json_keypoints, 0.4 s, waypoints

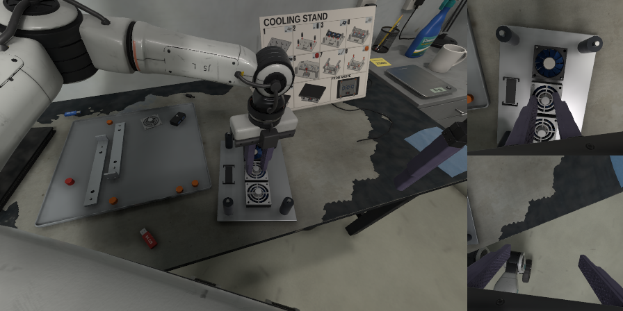R 392 -295 168, 0 0 -100, 0 -100 0, 128. L 445 36 48, -1 0 -100, 49 -87 -1, 29. Base. Head 15 52. Camera 143 19 469, 60 16 -78, 25 -97 0
{"right": {"points": [392.0, -295.0, 287.7, 392.0, -220.9, 167.7, 392.0, -368.9, 167.7]}, "left": {"points": [445.9, 35.3, 168.4, 456.7, 14.3, 48.2, 432.6, 57.2, 48.6]}, "base": [0.0, 0.0, 0.000], "head": [0.253, 0.901]}

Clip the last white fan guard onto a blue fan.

{"right": {"points": [391.8, -294.8, 287.2, 391.9, -220.8, 167.2, 391.8, -368.8, 167.2]}, "left": {"points": [459.9, 77.7, 207.2, 470.9, 56.0, 87.1, 446.7, 98.9, 87.2]}, "base": [-0.7, 0.0, 0.001], "head": [0.252, 0.900]}
